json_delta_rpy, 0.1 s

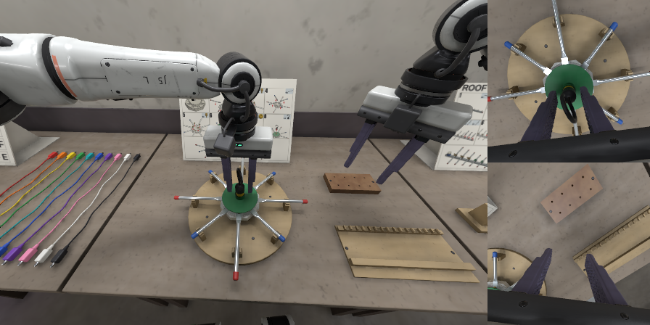R 394 -308 952, 0 0 -100, -78 -62 0, 60. L 419 -17 886, 0 0 -100, 13 99 0, 42. Base. Camera 153 -6 1220, 73 -6 -68, -8 -100 0

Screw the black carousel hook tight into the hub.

{"left": {"rotation": {"roll": 0.0, "pitch": 0.0, "yaw": 0.1}, "grip": 0.30}}
